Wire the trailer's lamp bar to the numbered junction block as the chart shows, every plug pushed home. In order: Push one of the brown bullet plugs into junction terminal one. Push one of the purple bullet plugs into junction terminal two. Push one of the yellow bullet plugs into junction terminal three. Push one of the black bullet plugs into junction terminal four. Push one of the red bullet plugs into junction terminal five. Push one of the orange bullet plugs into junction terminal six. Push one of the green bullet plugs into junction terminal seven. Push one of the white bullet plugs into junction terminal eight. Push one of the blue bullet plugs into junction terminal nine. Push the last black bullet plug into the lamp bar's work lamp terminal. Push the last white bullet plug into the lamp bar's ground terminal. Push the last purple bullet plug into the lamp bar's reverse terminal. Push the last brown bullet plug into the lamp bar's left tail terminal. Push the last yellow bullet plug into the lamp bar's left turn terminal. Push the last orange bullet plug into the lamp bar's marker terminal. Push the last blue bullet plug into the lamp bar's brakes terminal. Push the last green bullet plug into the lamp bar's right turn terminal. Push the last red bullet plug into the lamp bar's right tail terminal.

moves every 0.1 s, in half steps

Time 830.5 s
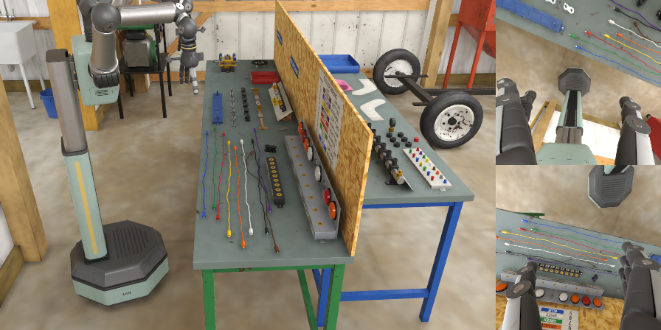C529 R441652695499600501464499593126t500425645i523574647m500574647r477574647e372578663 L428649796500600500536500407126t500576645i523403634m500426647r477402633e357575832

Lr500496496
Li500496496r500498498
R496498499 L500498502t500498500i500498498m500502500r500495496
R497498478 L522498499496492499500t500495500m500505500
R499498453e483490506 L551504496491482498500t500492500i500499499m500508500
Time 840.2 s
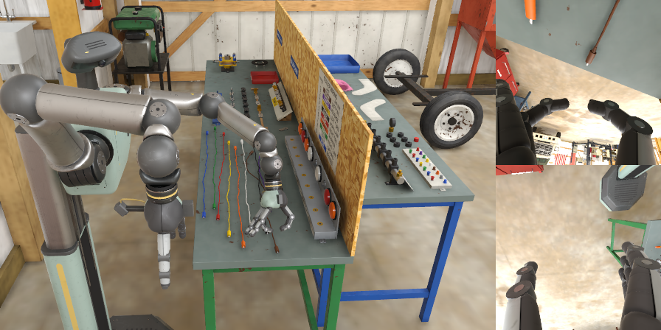C529 R458652432500600501494499600126t500425645i523574647m500574647r477574647e388577462 L525737557508588454593510535025t500522629i523399630m500479631r477400632e466653641

L495530505
L497516503
hold
L497498503
hold
L497502505
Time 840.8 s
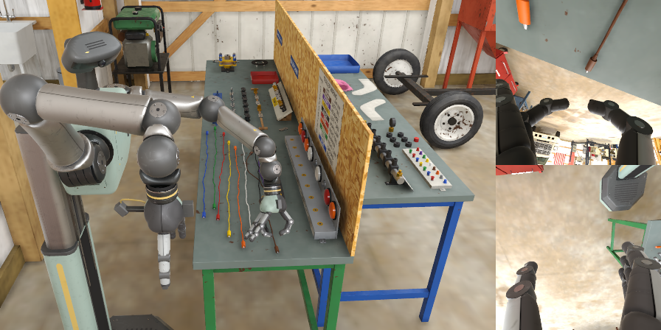C529 R458652432500600501494499600126t500425645i523574647m500574647r477574647e388577462 L525741557509588453593510536025t500522629i523399630m500479631r477400632e466656641

L499522515500502498500
L501546529500504498500
L501562531500504500500
L500566527500504500500
L499556515
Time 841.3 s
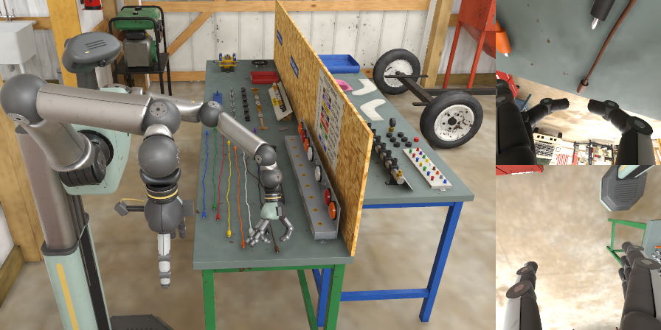C529 R458652432500600501494499600126t500425645i523574647m500574647r477574647e388577462 L525754563507588453594510533025t500522629i523399630m500479631r477400632e465663642

L497538505
L496518501
L499504502
R497498503
hold
L497498503t500498500i500499499m500502500
